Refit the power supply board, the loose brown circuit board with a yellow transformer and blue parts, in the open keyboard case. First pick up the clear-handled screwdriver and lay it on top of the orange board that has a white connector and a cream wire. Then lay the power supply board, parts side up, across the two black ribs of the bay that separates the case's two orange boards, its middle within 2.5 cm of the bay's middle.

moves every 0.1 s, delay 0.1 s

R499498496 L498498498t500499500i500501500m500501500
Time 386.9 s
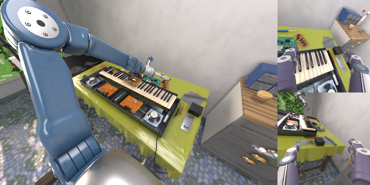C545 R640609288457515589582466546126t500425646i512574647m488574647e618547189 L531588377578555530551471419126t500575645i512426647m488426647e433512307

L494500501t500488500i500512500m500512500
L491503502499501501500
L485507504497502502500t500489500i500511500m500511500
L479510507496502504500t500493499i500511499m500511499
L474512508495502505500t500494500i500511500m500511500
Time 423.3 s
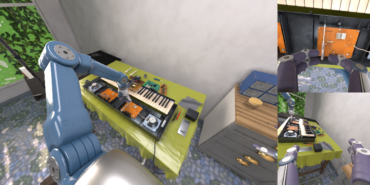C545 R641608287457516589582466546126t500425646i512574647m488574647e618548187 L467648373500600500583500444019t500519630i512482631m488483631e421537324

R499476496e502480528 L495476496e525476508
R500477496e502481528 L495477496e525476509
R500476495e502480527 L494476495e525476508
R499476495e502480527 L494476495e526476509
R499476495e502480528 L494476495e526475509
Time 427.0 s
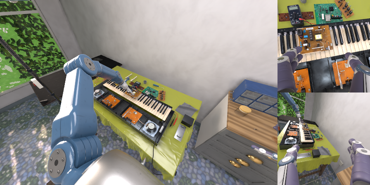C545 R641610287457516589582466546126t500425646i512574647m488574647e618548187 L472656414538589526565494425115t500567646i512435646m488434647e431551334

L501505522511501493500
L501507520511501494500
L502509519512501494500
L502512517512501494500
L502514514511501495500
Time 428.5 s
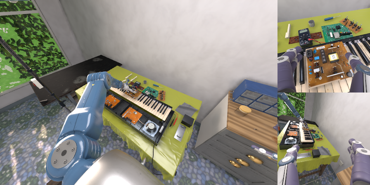C545 R641610287457516589582466546126t500425646i512574647m488574647e618548188 L476667433554569549562507422116t500567646i512434646m488434646e442572340

L498513501
L499511499
L500509497
L500507496
L499503494
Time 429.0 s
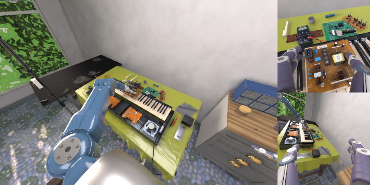C545 R641610287457516589582466546126t500425646i512574647m488574647e618547187 L477674436553570549563507422116t500567646i512434646m488434646e446583339

L499499492500500500500
hold
hold
Lt500496500i500504500m500505500
Lt500487500i500513500m500513500
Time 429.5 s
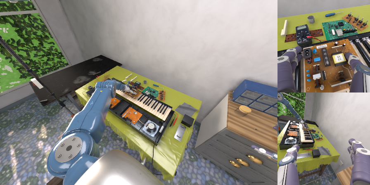C545 R641610287457516589582466546126t500425646i512574647m488574647e618548188 L477676436553570548562506422116t500567646i512434646m488434646e447586339

Lm500513500
Li500512500m500513500
Lt500501501i500501501m500504501
Lt500486503i500511502m500515502
Lt500471501i500521500m500525501
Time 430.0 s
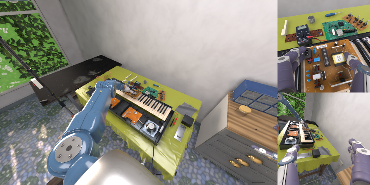C545 R641610287457516589582466546126t500425646i512574647m488574647e618548188 L477676437553570548562506422100t500561646i512446647m488443646e447586339

L498496492t500464499i500527499m500530500
hold
Lt500463497i500531497m500533498
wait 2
L496491493
L496486492
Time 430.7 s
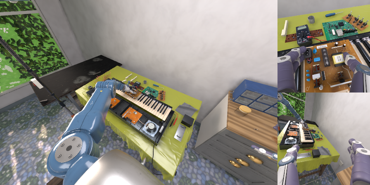C545 R641610287457516589582466546126t500425646i512574647m488574647e618548188 L477676437553570548562507422096t500558646i512446647m488444647e447586339

L496482492
L497482492501499500500t500469498i500510499m500541498
L497486492t500474498i500500501m500539499
L497492493t500477499i500495501m500535500
Lt500482500i500492502m500532501
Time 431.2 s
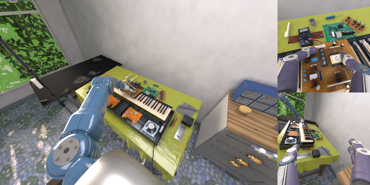C545 R641609287457516589582466546126t500425646i512574647m488574647e618548188 L477670436553569549563507423079t500553646i512475645m488437645e445579340

Lt500488500i500489501m500527501
L496497493t500495500i500487501m500522502
L491496486t500497501i500488501m500520502
L484496476t500494501i500493500m500523502
L475497464501498500500t500490501i500496500m500528501
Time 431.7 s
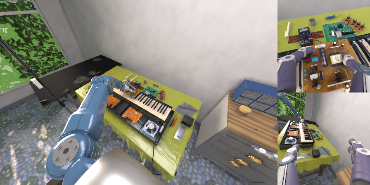C545 R641610287457516589582466546126t500425646i512574647m488574647e618547187 L476670434553570549563507422087t500555646i512465647m488438645e444577339

L468498455t500486500i500498500m500530501
L466498451501498500500t500482500i500499500m500532500
L466499451501498500500i500500501
L468501454t500474498i500508498m500539498
L471503460t500475498
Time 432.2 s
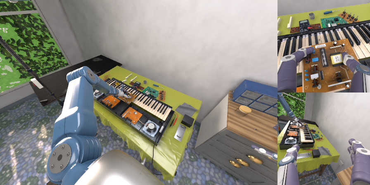C545 R641610287457516589582466546126t500425646i512574647m488574647e618548188 L463671414552568552565508424085t500555646i512466647m488439646e422564334

L473505465t500477498i500505498m500534499
L474507468t500480499i500499500m500532500
L479511475t500483500i500495501m500530500
L485513483t500486500i500494501m500528500
L492514490t500488500i500493501m500526501
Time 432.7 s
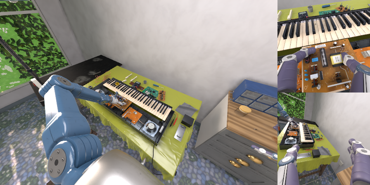C545 R641609287457516589582466546126t500425646i512574647m488574647e618548188 L453676398552568552565508425082t500554645i512471645m488439646e400570322

L496514495t500489501i500494501m500525501
L497511497t500489501
L497507497t500487501i500498500
L497502497m500526500
Lt500483500i500503499m500531499
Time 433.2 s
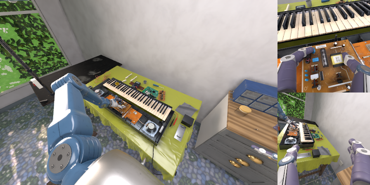C545 R641610287457516589582466546126t500425646i512574647m488574647e618547187 L451684396552568552565508425087t500556645i512465646m488440646e409571328

Lt500480500i500505499m500533499
Lt500479500i500504500
Lt500484500i500501500m500522501
Lt500495500i500498500m500508501
Lt500502500i500496500m500499500
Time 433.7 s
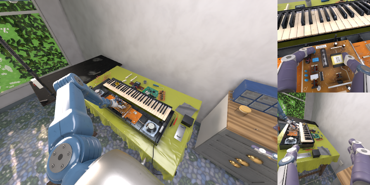C545 R641610287457516589582466546126t500425646i512574647m488574647e618548188 L452684396552568551565507425084t500556645i512469646m488440645e410571329

Lt500504500i500494500m500497500
Lt500505500i500493500m500496500
Lt500514499i500471500m500485500
Lt500513500i500468500m500488501
Lt500512499i500467498m500495501
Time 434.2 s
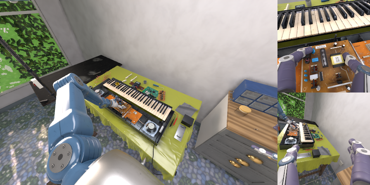C545 R641610287457516589582466546126t500425646i512574647m488574647e618548188 L452684396552568552565508424098t500562645i512460646m488433646e410571329

Lt500502501i500471495m500505502
Lt500497501i500473494m500511504
Lt500495501i500474493m500514505
Li500484495m500516506
Lt500486503i500510504m500513506
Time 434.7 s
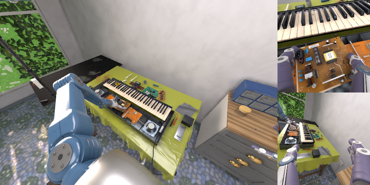C545 R641610287457516589582466546126t500425646i512574647m488574647e618548188 L452684396552568552565508424126t500573644i512422644m488420643e410571329

Lt500472505i500526508m500520507
Lt500458504i500536508m500530509
L496496498t500455502i500533504m500537509
L495488498t500456502i500527503m500538510
L496479500t500458502m500538510
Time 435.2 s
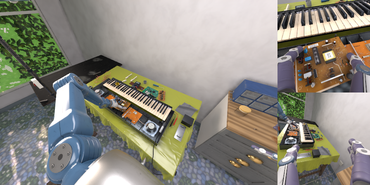C545 R641610287457516589582466546126t500425646i512574647m488574647e618548188 L452684396552568552565508424123t500570645i512441649m488418643e410571329

L502469505t500478498i500506499m500527504
L508464510t500490499i500496499m500521503
L513462514t500498499i500489498m500515502
L516463517t500504499i500485498m500511502
L514469516500499500500t500504499i500486498m500507501
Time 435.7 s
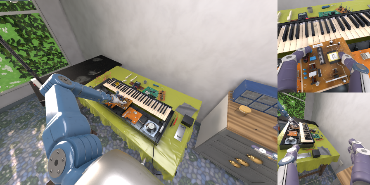C545 R641609287457516589582466546126t500425646i512574647m488574647e618548188 L457672401551568552565508425088t500549648i512457650m488431647e402567323

L509476511t500498499i500494498m500508500
L501484504t500497499i500498499m500506500
L496491499t500515499i500488499m500496499
Li500488499
Lt500514499
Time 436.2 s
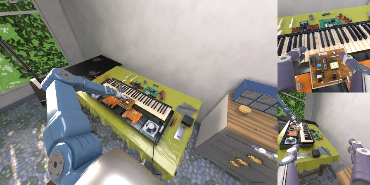C545 R641610287457516589582466546126t500425646i512574647m488574647e618548188 L463663407551568552566508425094t500553647i512444648m488439648e405562325

Lm500498499
L494496497
hold
L493500495502500499500t500501500i500498500m500499500
L491506493505501496500t500501500
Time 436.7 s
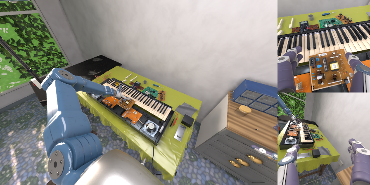C545 R641610287457516589582466546126t500425646i512574647m488574647e618548188 L463663407551568552566508425115t500567646i512435647m488434647e405562325

L489514491510501493500m500499500
L487520490513501492500
L488520491514501492500
L491517492512501493500
L496513495507501496500
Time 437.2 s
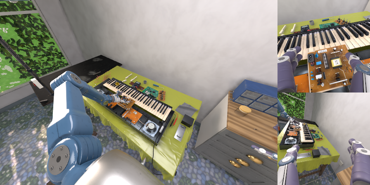C545 R641609287457516589582466546126t500425646i512574647m488574647e618548188 L460672404560552561565513425118t500568646i512433647m488433647e411569329

L498511498
L499510501
L500510502500499500500
L500506501
L499501500
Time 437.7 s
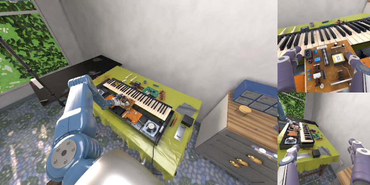C545 R641610287457516589582466546126t500425646i512574647m488574647e618548188 L460679404562546563565515425118t500568646i512433647m488433647e422576335

hold
hold
Lt500498500i500502500m500502500
Lt500488500i500511500m500512500
Li500511500m500512500
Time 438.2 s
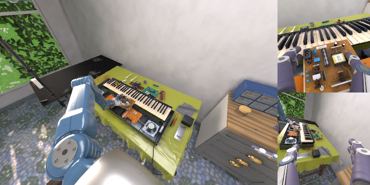C545 R641609287457516589582466546126t500425646i512574647m488574647e618548188 L461679405562546563565515425117t500568646i512433647m488434647e423577336

Lt500489500i500511500m500512500
Lt500496500i500511499m500497500
Lt500503501i500501500m500503501
Lt500489503i500508501m500514502
Lt500474502i500517501m500526501
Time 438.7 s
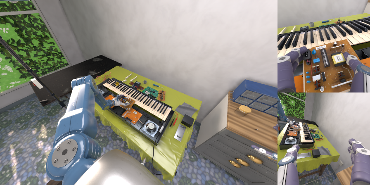C545 R641610287457516589582466546126t500425646i512574647m488574647e618548188 L460679405562546563565515426099t500560645i512449646m488439646e423577335

Lt500464498i500525499m500531499
Lt500466498i500519499m500532499
Lt500462494i500517497m500540496
Li500514496m500546496
Lt500467495i500510497m500548496
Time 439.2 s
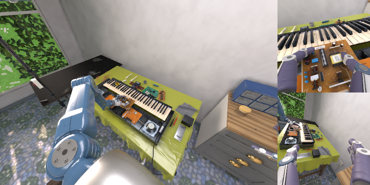C545 R641610287457516589582466546126t500425646i512574647m488574647e618548188 L460679405562546563565515425080t500551646i512472646m488436645e423577335

Lt500473497i500503500m500543499
L495495497499500501500t500481499i500494502m500538500
L491491494498500502500t500488500i500488503m500533502
L485491491496501504500t500492500i500486502m500529502
L480494487493501506500t500495500i500487501m500526502
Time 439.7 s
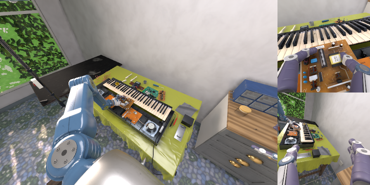C545 R641610287457516589582466546126t500425646i512574647m488574647e618547187 L459679404562547563565514425080t500552646i512473646m488435645e420575334

L478497486490501508500t500495501i500490501m500524502
L479500488489501508500t500491501i500496500m500527501
L484503492492501506500t500483501i500503500m500529501
L489506494495501504500t500475500i500508499m500532500
L494507495t500471499i500511498m500534499
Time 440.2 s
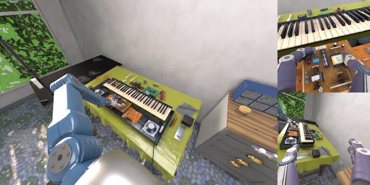C545 R641609287457516589582466546126t500425646i512574647m488574647e618548188 L451680399557562553562510422089t500557645i512462647m488440646e408571328

L497507496m500535499
L498504497t500474499i500503500m500533500
Lt500477499i500499500m500532500
Lt500481500i500496501m500531501
Lt500484500i500494501m500529501
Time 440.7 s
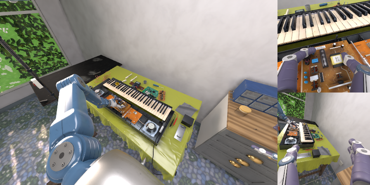C545 R641610287457516589582466546126t500425646i512574647m488574647e618548187 L451684398557564552561509421082t500554645i512472645m488438645e412573330

Lt500487501i500493501m500527501
Lt500489501i500493501m500525502
Lt500493501i500498500m500517502
Lt500498500i500502500m500504501
Lt500501500m500498500
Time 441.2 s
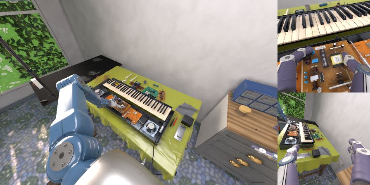C545 R641610287457516589582466546126t500425646i512574647m488574647e618548188 L451684398557564551561509421088t500556645i512464646m488438645e412573330

Lt500502500i500500499m500496500
Lt500505500i500493500m500494500
Lt500516499i500469500m500490501
Lt500512500i500470501m500491501
Lt500506500i500476499m500497501
Lm500504501
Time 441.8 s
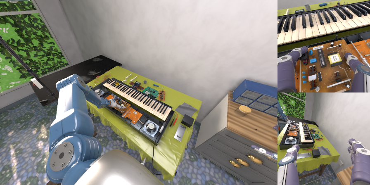C545 R641610287457516589582466546126t500425646i512574647m488574647e618548188 L451684398557564552561509421117t500569645i512443648m488426646e411573330

Lt500498500i500497499m500508500
Lt500498500m500507500
Lm500505500
Lm500504500
Lt500498501
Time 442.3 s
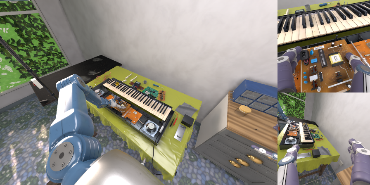C545 R641610287457516589582466546126t500425646i512574647m488574647e618548188 L451684398557564552561509421118t500568645i512434646m488432646e411573330

Lm500504500
Lm500503501
hold
hold
L496496499
L495487499
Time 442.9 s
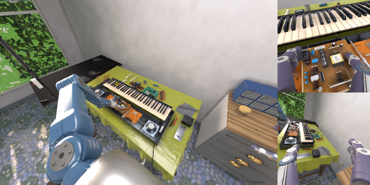C545 R641610287457516589582466546126t500425646i512574647m488574647e618548188 L451684398557564551561509421116t500567645i512434646m488434646e411573330

L495477500
L497469502t500501500m500499500
L501467505
L508464511
L514463515
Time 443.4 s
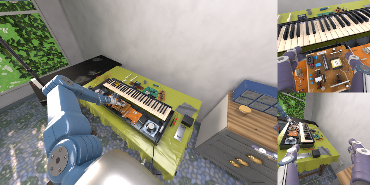C545 R641609287457516589582466546126t500425646i512574647m488574647e618548188 L452675400557564552561509422115t500567646i512434646m488435647e401570323

L516465516500500500500
L512470512
L504480504
hold
hold
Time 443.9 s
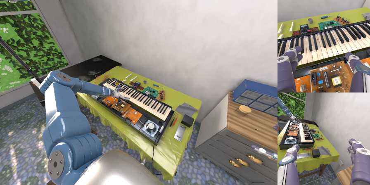C545 R641610287457516589582466546126t500425646i512574647m488574647e618547187 L460662408557564552561510421116t500567646i512434646m488435647e402564323

L492495496500499500500
hold
hold
hold
hold
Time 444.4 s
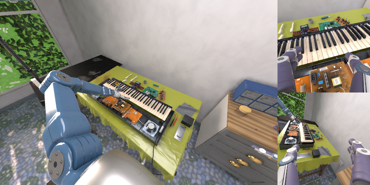C545 R641610287457516589582466546126t500425646i512574647m488574647e618547187 L460662408556564552562510422116t500567646i512434646m488435647e402565323

hold
hold
hold
hold
hold
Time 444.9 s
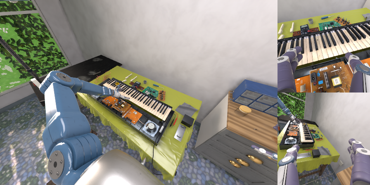C545 R641610287457516589582466546126t500425646i512574647m488574647e618548188 L460662408557564552562510422116t500567646i512434646m488435647e402565323

hold
hold
hold
hold
hold
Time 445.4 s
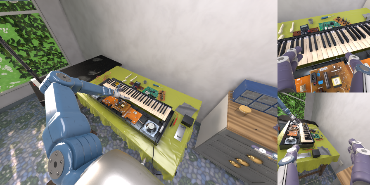C545 R641610287457516589582466546126t500425646i512574647m488574647e618548188 L460662408557564552562510422116t500567646i512434646m488435647e402565323

done
